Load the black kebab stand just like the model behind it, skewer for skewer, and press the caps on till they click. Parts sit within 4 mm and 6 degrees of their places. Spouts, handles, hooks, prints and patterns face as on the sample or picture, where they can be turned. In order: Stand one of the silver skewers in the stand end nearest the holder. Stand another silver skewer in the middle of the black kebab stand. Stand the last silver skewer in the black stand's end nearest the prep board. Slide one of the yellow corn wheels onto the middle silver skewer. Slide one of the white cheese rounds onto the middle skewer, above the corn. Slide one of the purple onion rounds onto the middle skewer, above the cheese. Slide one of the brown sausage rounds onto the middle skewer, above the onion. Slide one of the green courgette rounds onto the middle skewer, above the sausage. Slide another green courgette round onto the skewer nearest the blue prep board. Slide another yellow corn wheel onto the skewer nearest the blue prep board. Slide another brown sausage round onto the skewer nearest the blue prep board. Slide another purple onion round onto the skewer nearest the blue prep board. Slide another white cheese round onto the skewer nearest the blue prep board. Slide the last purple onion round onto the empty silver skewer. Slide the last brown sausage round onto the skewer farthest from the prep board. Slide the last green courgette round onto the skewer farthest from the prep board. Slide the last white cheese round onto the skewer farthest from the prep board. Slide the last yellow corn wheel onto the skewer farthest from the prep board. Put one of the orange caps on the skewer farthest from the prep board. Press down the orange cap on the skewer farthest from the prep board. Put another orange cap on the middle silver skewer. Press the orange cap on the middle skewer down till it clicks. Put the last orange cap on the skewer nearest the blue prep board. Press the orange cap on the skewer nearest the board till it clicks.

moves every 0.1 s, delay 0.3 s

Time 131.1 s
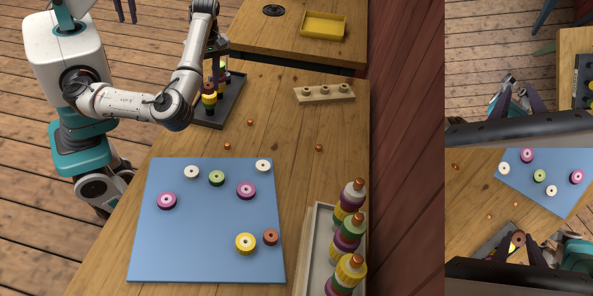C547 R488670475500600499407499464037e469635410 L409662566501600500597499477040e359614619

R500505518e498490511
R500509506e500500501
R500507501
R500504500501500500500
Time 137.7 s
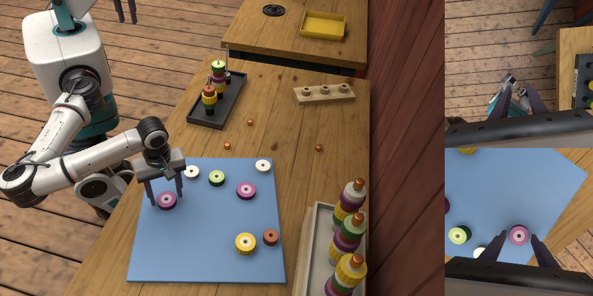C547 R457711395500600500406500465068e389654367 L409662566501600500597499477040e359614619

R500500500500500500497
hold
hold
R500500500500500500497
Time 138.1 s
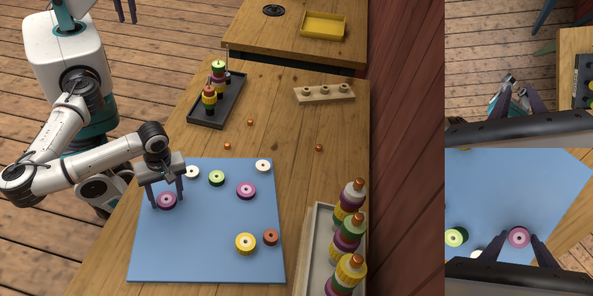C547 R457714395500600500407500465068e388655367 L409662566501600500597499477040e359614619

R500500500500500500497
R500500500500500500497
R500500500500500500497
R500500500500500500497
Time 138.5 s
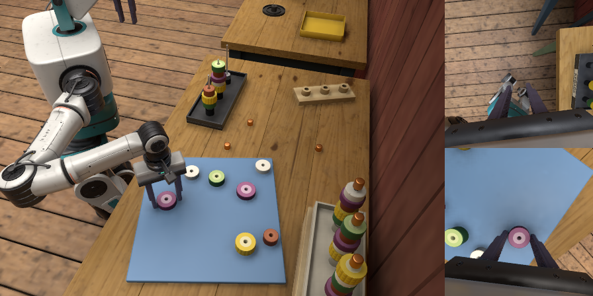C547 R457714395500600500407500464063e388655367 L409661566501600500597499477040e359614619

R500500500500500500497
hold
R500500500500500500497
hold
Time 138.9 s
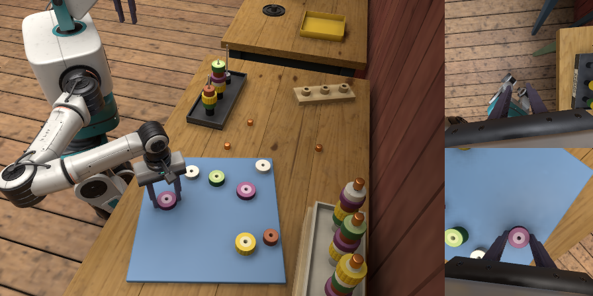C547 R457714395500600500407500464057e388655367 L409661566501600500597499477040e359614619

hold
R500500500500500500497
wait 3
R500499500
R500497500
R500487500
R502477503e506490500
R510470514e520483498
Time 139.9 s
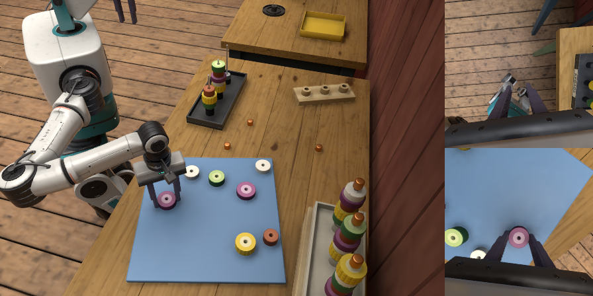C547 R457714395500600500407500464054e388655367 L409661566501600500597499477040e359614619

R520469527e536480497
R527478538e551487499
R530488544e559498502
R530493547e563506507
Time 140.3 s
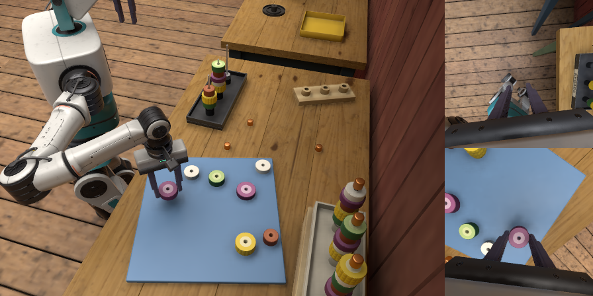C547 R460703399500600500406500465054e392651366 L409662566501600500597499477040e359614619

R528493548
R521490550
R514486551
R509480551
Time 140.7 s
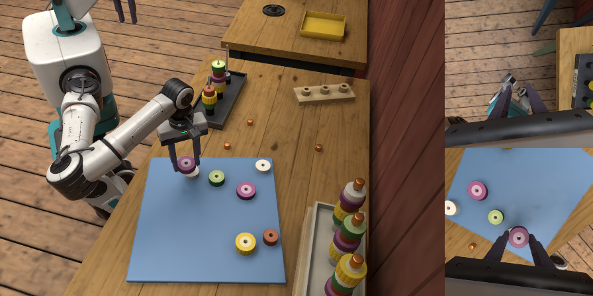C547 R473697418500600500407500464054e417649367 L409661566501600500597499477040e359614619

R507476549e552503534 Le500500500
R506475544e541490532 Le500500500
R506476539e531481529
R506475539e528476532
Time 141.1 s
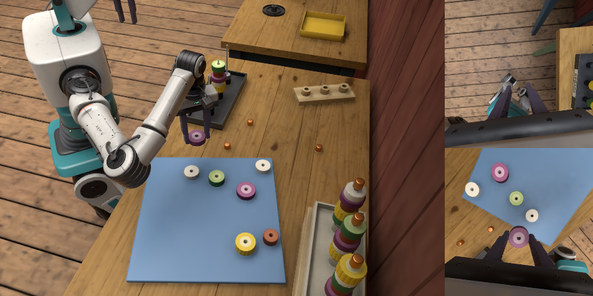C547 R479690440500600500407500464054e443653378 L409661566501600500597499477040e359614619

R506473544e526474534
R507472547e523469539
R507472548e517464539
R506473549e511461540
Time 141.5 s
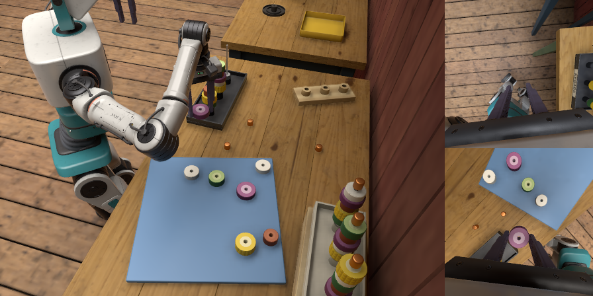C547 R482679458500600499406500465054e460646392 L409661566501600500597499477040e359614619

R507476550e505459541
R507483546e501464538
R506493540e499473532
R504502527e500487521
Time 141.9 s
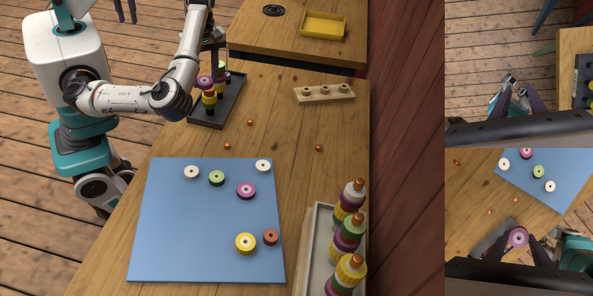C547 R485667479500600499407499465054e468631410 L409662566501600500597499477040e359614619

R502508512
R501509503
R501506500
R500503500
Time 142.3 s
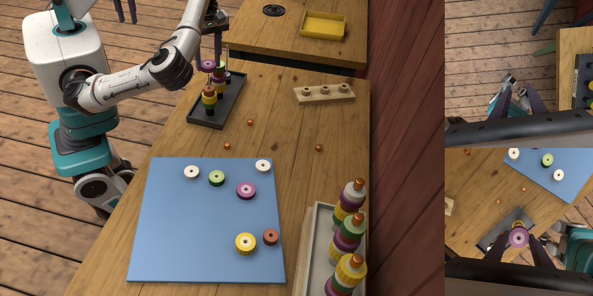C547 R487665494500600499406500465054e468619425 L409662566501600500597499477040e359614619

hold
hold
hold
R500507499
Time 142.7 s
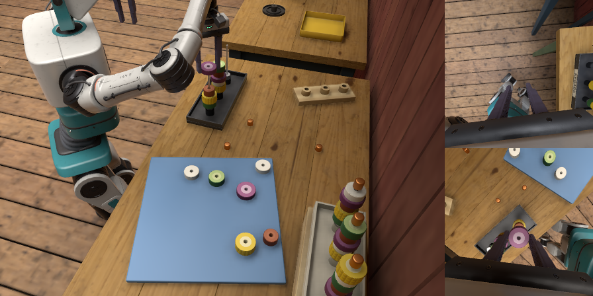C547 R487667494500600500407500464054e469620425 L409661566501600500597499477040e359614619

R499514499
R499519500
R500522500
R500528500
R500532500
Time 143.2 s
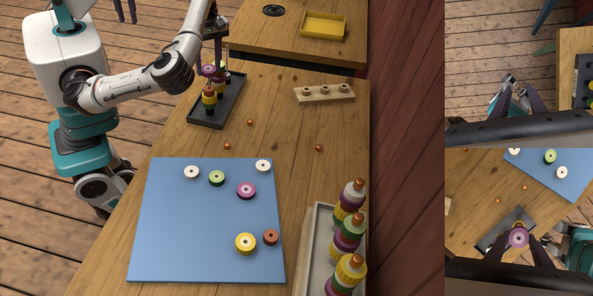C547 R487670494500600500407500464054e469622424 L409662566501600500597499477040e359614619

R500527500
R500520499
R500511500
hold
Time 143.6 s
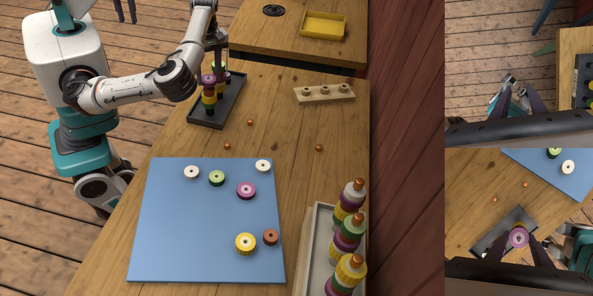C547 R487681494500600500407500464054e471626422 L409661566501600500597499477040e359614619

hold
hold
R500502499500500501510
R500500499500500501514
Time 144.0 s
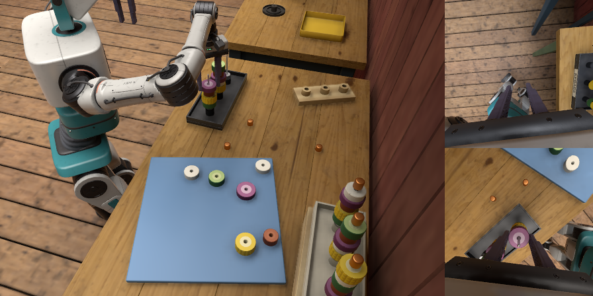C547 R487685494501600500407500464054e471628421 L409662566501600500597499477040e359614619

R501500500500500500500
R500500500
hold
R500497500
R500488500e498493502
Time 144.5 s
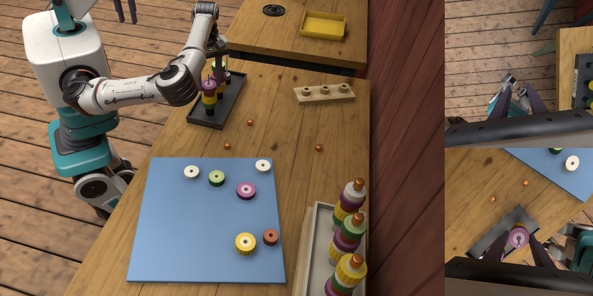C547 R487685494500600500407500464067e471628421 L409662566501600500597499477040e359614619

R500476499500500500497e496488502
R499464493e493485499
R499458484e491486493
R497472467e489496476
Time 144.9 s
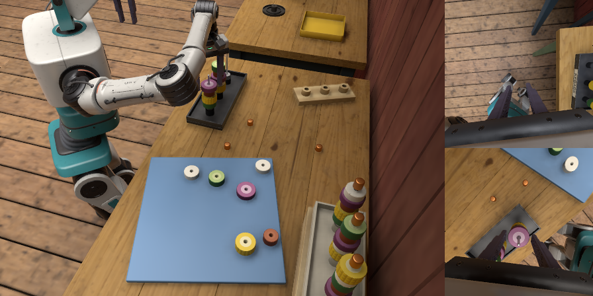C547 R487683494500600500407500464068e471627421 L409661566501600500597499477040e359614619

R496493452500500500497e487507461
R496508446
R495516446499500501497
R495521449
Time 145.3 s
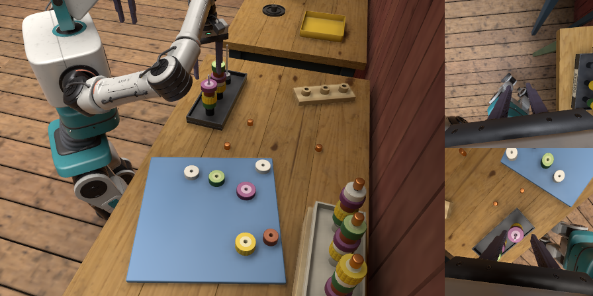C547 R486668486500600500407500464065e467623417 L409662566501600500597499477040e359614619

R496524450499500500500
R496526450
R495526451
R495526451
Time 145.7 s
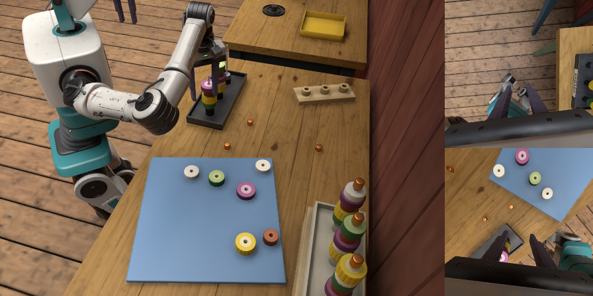C547 R484674463500600501407500464059e459632397 L409661566501600500597499477040e359614619

R494526451
R489527453
R485527457
R484527467
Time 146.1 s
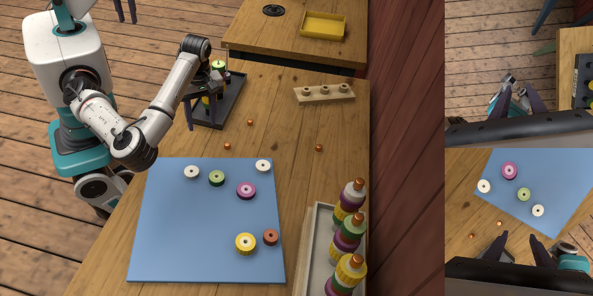C547 R482684444500600501407501464059e447646381 L409661566501600500597499477040e359614619

R486526478e473521491
R492520489
R497513497
R499508500
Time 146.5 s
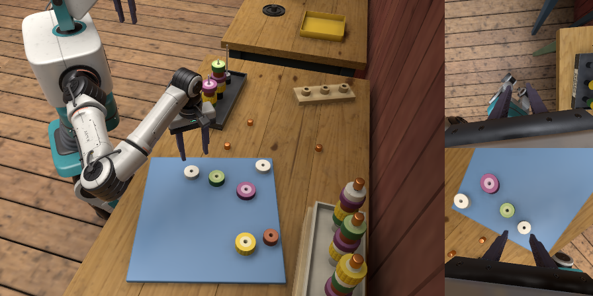C547 R476698423500600500407500464059e429658371 L409661566501600500597499477040e359614619

R500504500
hold
hold
hold
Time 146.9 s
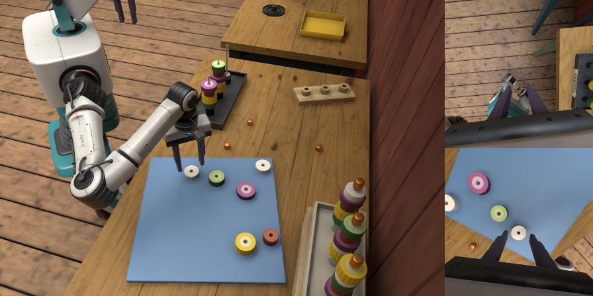C547 R474704421500600500407500464059e425662369 L409661566501600500597499477040e359614619

R501509501
R501518501
R500521501
R500519500
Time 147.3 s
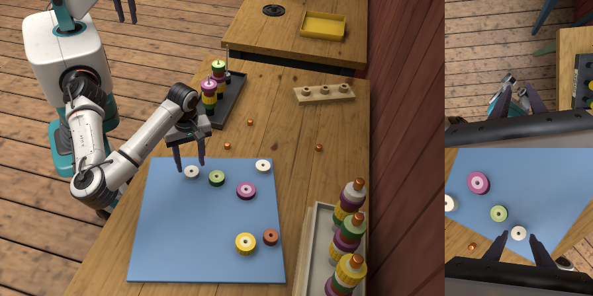C547 R474705421500600500407500465059e425662369 L409661566501600500597499477040e359614619

R500511500
hold
hold
R500500500500500500496
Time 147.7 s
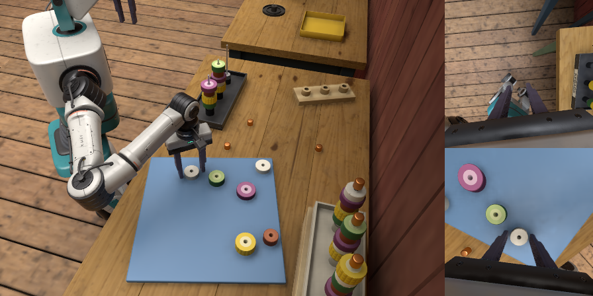C547 R474713421500600500407500464059e423662369 L409661566501600500597499477040e359614619

hold
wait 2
R500500500500500500496
hold
R500500500500500500496
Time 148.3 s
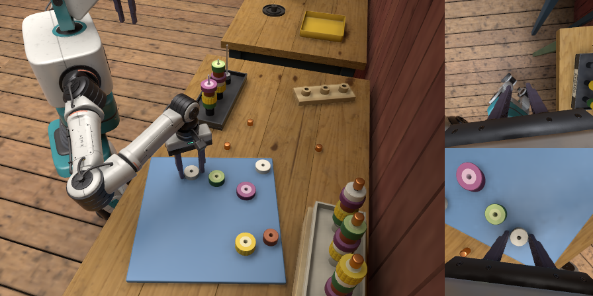C547 R474714421500600500407500464055e422662369 L409661566501600500597499477040e359614619

hold
R500500500500500500496
hold
R500500500500500500496
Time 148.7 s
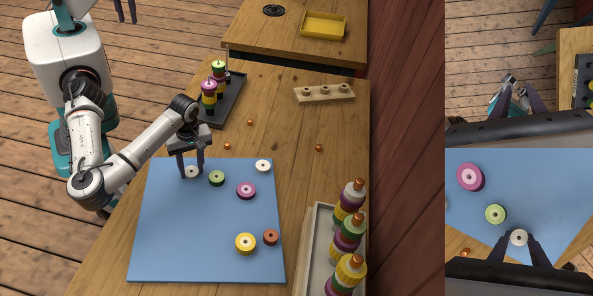C547 R474714421500600500407500464047e422662369 L409661566501600500597499477040e359614619

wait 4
R500499500
R500497500
R500487500
R501477501
R507467508
